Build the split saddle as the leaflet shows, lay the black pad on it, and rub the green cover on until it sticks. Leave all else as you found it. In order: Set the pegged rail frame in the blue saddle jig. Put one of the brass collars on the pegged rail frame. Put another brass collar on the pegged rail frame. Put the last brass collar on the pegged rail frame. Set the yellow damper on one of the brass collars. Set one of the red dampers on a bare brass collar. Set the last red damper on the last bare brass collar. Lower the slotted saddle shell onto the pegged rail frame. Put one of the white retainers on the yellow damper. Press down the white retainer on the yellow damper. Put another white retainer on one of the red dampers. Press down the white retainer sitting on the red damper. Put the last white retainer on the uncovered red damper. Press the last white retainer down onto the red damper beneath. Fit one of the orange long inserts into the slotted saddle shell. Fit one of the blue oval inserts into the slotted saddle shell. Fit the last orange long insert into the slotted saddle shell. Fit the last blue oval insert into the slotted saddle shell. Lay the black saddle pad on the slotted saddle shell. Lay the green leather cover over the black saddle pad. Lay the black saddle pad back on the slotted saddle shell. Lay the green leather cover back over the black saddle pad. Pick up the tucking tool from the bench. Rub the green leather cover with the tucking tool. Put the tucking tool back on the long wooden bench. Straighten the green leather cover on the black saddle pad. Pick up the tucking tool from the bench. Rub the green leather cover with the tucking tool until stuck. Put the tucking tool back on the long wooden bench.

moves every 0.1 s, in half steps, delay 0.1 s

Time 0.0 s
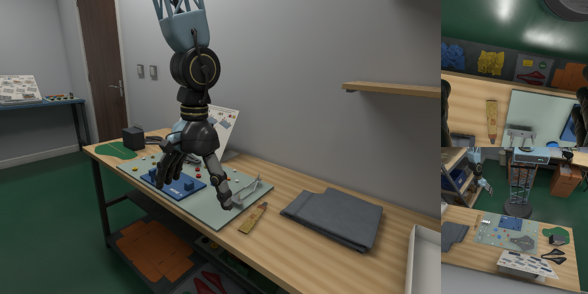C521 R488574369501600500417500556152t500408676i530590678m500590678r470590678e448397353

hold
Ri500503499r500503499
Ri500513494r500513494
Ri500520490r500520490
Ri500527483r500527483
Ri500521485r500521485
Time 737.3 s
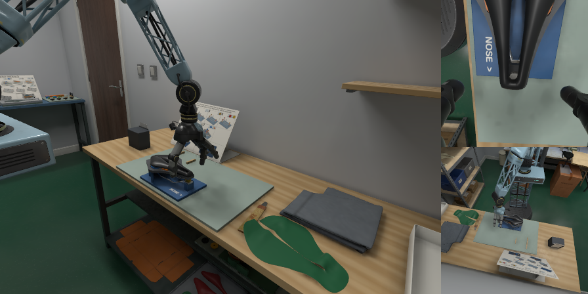C521 R474595447500600500566500575116t500427676i530625657m500566678r470624657e412429441

R487494509t500507500m500489500
R485494512t500508500m500489500
R484492514t500509500m500489500
R484492514t500509500m500488500
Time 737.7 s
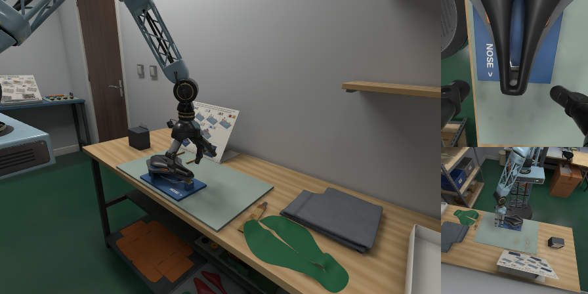C521 R472594450500600500566500575094t500435676i530625657m500552678r470624657e409428441

R484492514t500509500m500488500
R483494515t500509500m500488500
R482494517t500509500m500489500
R480494516t500509500m500489500
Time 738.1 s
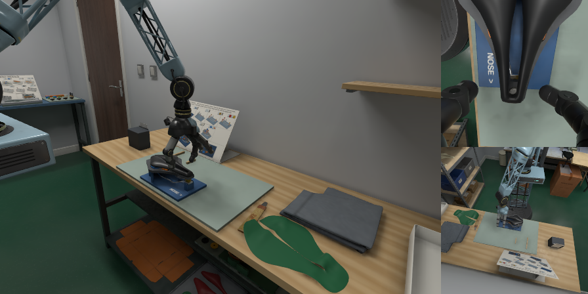C521 R468592453500600500566500575070t500445676i530625657m500538678r470624657e405426442

R480494516t500510500m500488500e476496511
R480496516t500511500m500495500
R479496518t500512500m500495500
R479496518t500512500
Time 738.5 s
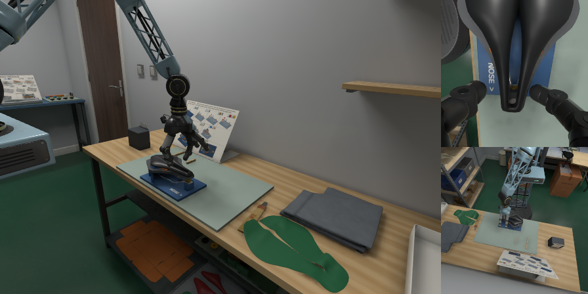C521 R464591457500600500566500575049t500457676i530625657m500529678r470624657e401426444

R478496519t500512500
R477498521t500505500m500498500
R478498519t500508498i500497502m500487496r500498502
R478498517t500502500i500500499m500501500r500501500
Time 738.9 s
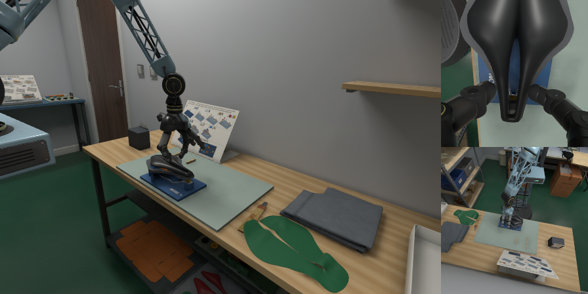C521 R459591461500600500566500575034t500466676i530624658m500523677r470624657e397425445

R479498518t500505500i500501499m500503501r500501500
R478498519
R478498519
R479500518
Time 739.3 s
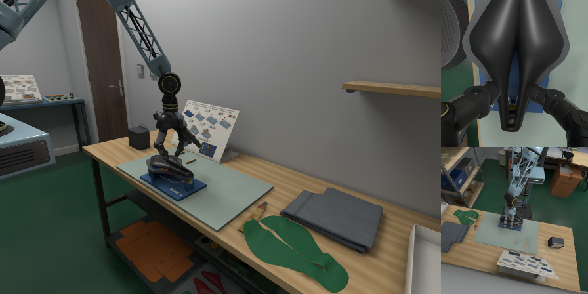C521 R454590465500600500566500575032t500471676i530625657m500526678r470625657e393425446

R480500516
R482500517
R483498515
R483500515
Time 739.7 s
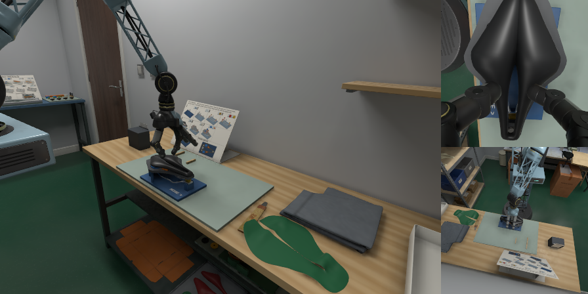C521 R450590468500600500566500575031t500471676i530625657m500526678r470625657e390424447

R484500514
R484500514
R485500512
R486500510
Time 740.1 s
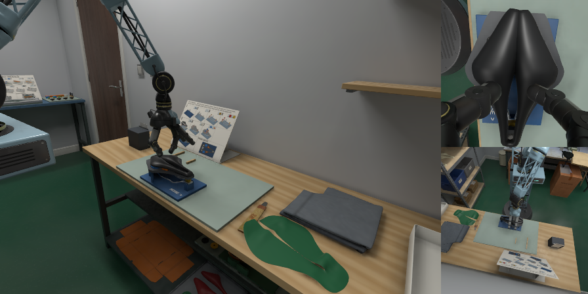C521 R447590471500600500566500575031t500471676i530625657m500526678r470625657e388424448

R489500510e483502508
R490498508e486502508
R490500508
R493500507
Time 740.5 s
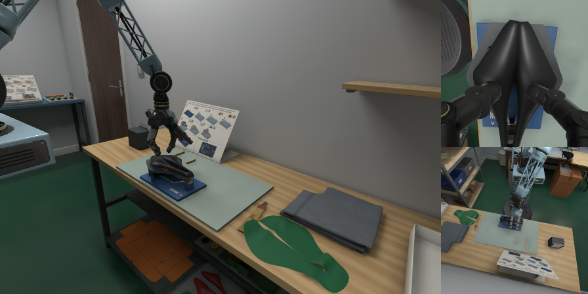C521 R444590473500600500566500575031t500471676i530625657m500526678r470625657e385425450

R494500506
hold
R497500501
R499500502
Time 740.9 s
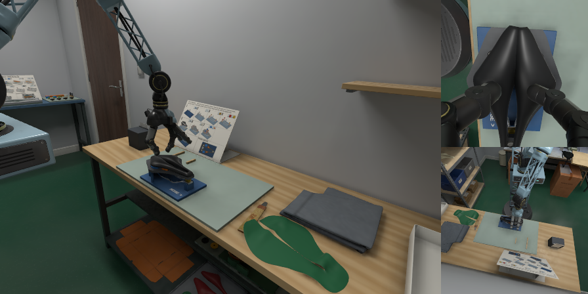C521 R443590474500600500566500575031t500471676i530625657m500526678r470625657e384425450

hold
hold
hold
R506504494500502500500t500498500m500503500
R508510491500504500500t500497500m500504500
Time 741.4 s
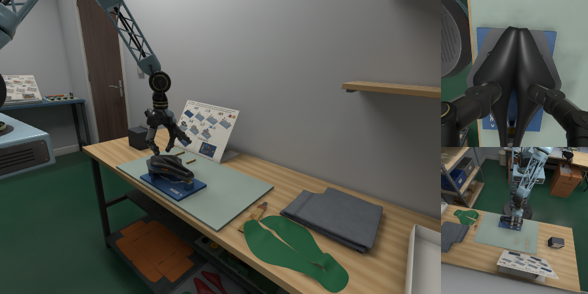C521 R443591474500600500566500575031t500471676i530625657m500526678r470625657e385425450

R507514493
R502514497
R498514499
R498514499
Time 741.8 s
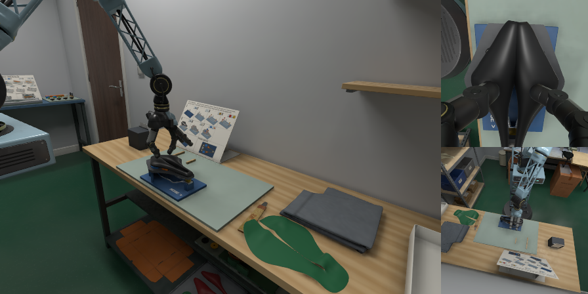C521 R444593473500600500567500574038t500469676i530625657m500530678r470625657e387427451

R500510500
hold
hold
Rt500498500m500503500
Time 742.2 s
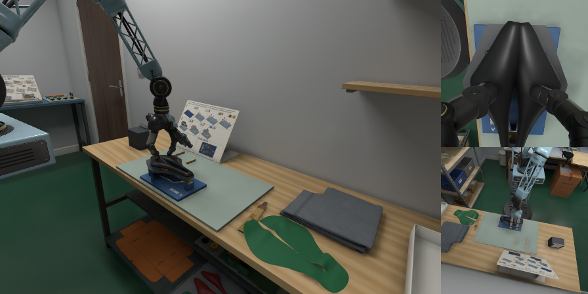C521 R444595473500600500567500574037t500468676i530625657m500529678r470625657e388427452

R502502501t500494500m500507500
R502502501500498500500t500491500m500511501
Rt500492500m500511501
R502500501500498500500t500496500m500510501
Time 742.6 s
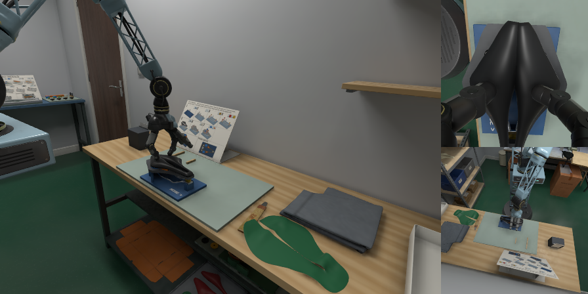C521 R444595473500600500567500575048t500462676i530625657m500533677r470625657e388427452

Rt500499500m500509501
Rt500501500
hold
Rt500499500m500507501
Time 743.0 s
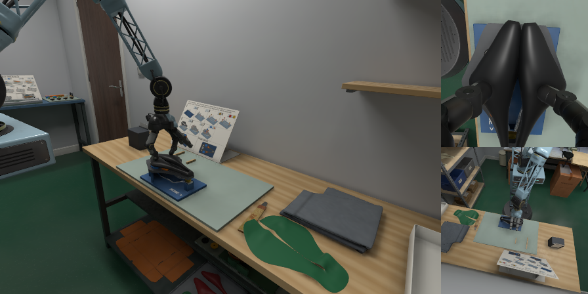C521 R445595473500600500566500575056t500460676i530625657m500539678r470625657e388427452

R500496500
R500488500
R496480502t500499500
R491474506m500497500
R491480506m500495500
